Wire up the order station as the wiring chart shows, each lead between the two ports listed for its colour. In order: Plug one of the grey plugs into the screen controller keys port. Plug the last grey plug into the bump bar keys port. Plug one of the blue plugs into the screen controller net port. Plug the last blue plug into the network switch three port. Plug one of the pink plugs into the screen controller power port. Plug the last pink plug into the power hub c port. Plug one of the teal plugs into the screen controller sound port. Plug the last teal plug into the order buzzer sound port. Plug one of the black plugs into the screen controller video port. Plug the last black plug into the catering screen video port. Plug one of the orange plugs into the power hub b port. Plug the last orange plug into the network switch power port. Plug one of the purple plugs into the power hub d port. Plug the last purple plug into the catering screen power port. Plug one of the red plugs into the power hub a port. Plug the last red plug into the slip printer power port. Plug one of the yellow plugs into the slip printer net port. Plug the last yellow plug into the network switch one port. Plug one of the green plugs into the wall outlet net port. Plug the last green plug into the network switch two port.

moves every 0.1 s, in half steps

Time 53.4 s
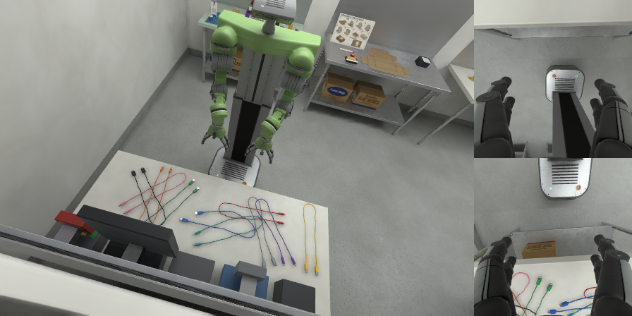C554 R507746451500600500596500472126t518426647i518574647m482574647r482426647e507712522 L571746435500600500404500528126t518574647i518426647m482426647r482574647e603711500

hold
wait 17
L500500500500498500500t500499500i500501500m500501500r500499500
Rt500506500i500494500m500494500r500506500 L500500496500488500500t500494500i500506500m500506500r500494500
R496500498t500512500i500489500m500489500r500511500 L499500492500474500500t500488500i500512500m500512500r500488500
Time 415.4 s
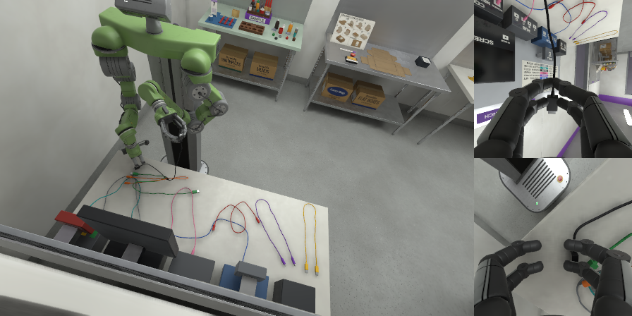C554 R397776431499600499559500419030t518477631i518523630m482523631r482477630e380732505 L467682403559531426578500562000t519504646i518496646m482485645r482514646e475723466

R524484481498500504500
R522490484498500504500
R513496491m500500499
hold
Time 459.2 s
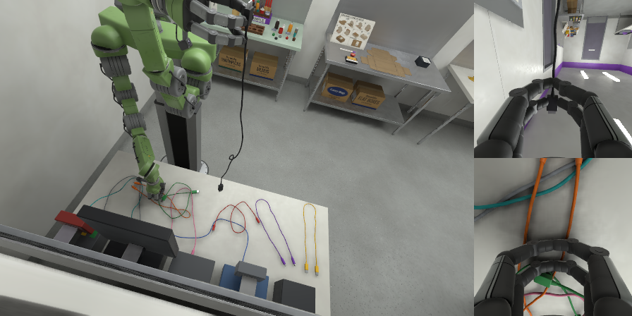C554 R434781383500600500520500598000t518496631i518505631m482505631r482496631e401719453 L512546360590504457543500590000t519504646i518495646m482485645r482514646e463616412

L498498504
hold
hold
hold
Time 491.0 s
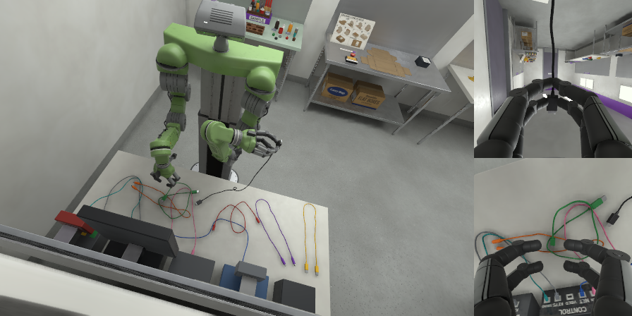C554 R449748385498600495589500455030t519477631i518523631m482523631r482477631e453717460 L566666387597525498502500600000t519504646i518495646m482485645r482514646e523717414

R556494468506542497500 L580594523500526514500
R578490452507558495500 L574588518500524514500
R591490444507570493500 L557566514501518512500
R593490442505574491500e526472432 L535542510501512508500
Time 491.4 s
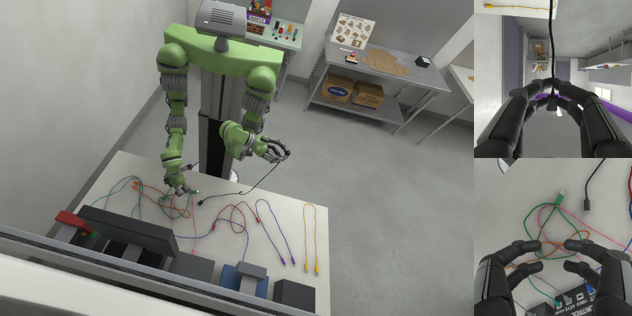C554 R466747375501600501562501422030t519477631i518523631m482523631r482477631e456712448 L580683390593533484517500599000t519504646i518495646m482485645r482514646e538729430

R593490444505574491500e527476435 L515520506
R584490449503568490500 L504506502
R563494463501550492500e521496458
R541494476499532494500e512494479
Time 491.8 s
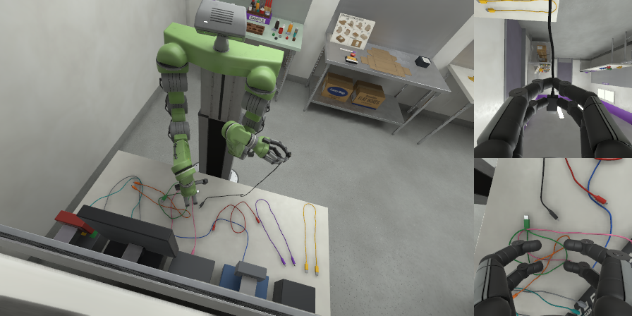C554 R482745365507600503524501403030t519477631i518523631m482523631r482477631e461708436 L581684390592534483518500598000t519504646i518495646m482485645r482514646e540731433

R519496492498516496500e505498492
R506498501498506498500e500504498
Re498502500
hold
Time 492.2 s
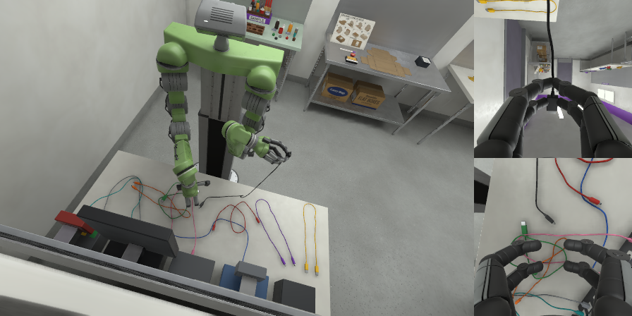C554 R483745365508600502519500402030t519477631i518523631m482523631r482477631e462708435 L581684390592534483518500598000t519504646i518495646m482485645r482514646e540730434

hold
hold
L500500502
L500500502
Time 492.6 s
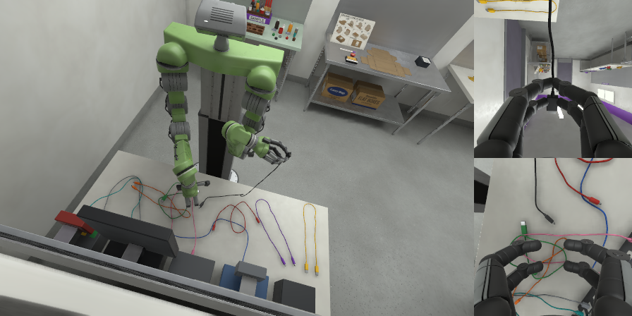C554 R483745365508600502520500402030t519477631i518523631m482523631r482477631e462708435 L581684390592534483518500598000t519504646i518495646m482485645r482514646e540730434

hold
hold
hold
hold
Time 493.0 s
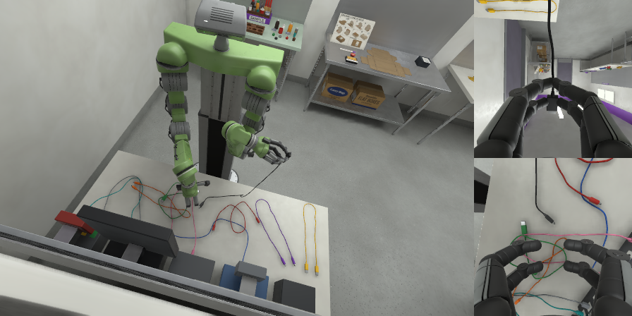C554 R483745365508600502520500402030t519477631i518523631m482523631r482477631e462708435 L581684390592534483518500598000t519504646i518495646m482485645r482514646e540730434

hold
hold
R505508507500492500500t500502500i500497500m500497500r500503500
R513522511498482502500t500504500i500495500m500495500r500505500e505506509
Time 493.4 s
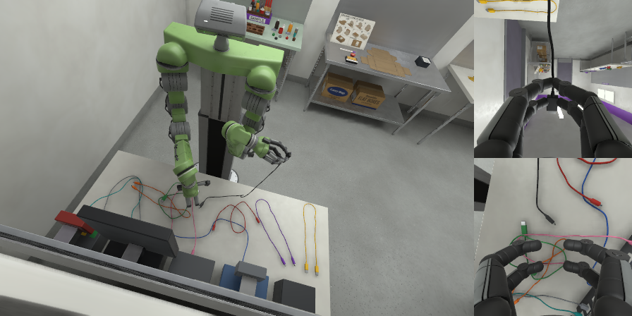C554 R484747365508600502523500403028t519478631i518522631m482522630r482478631e462708435 L581684390592534483518500598000t519504646i518495646m482485645r482514646e540730434

R524540521497466506500t500504500i500495500m500495500r500505500e508514519 L500500502
R533556530495452508500t500504500e511522527
R540568537495444508500t500501499i500496498m500497498r500503498
R542570537495442508500t500506496i500488494m500488494r500512494
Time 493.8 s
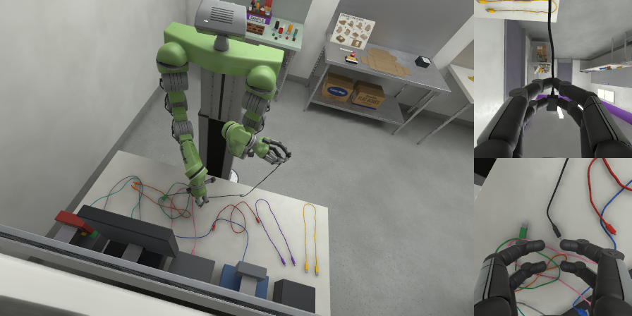C554 R491759371502600501556500417019t519482630i518517630m482517630r482483630e464712441 L581685390592534483518500598000t519504646i518495646m482485645r482514646e540730434

R540568537495442508500t500499500i500498500m500499500r500501500
R537562532493446505500t500504499i500493498m500493498r500507498
R527548525494460503500t500498502i500506503m500506503r500494503
R518530518496474502500
